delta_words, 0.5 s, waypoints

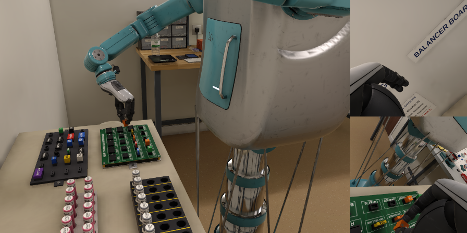R -168 393 898, 1 100 0, 79 -1 -62, 2, tips 15 34 124, 17 57 126, 7 45 63. L -291 -30 637, 0 100 0, 97 0 25, 96, tips 15 12 123, 21 -106 124, 4 -106 125. Base. Camera 476, 0 39 92, 100 0 0

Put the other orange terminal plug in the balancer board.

R right 61 down 15 near 20 ccw 47 close 2t501509497i501490497m500500500 L right 0 tipaway 0 B500500500
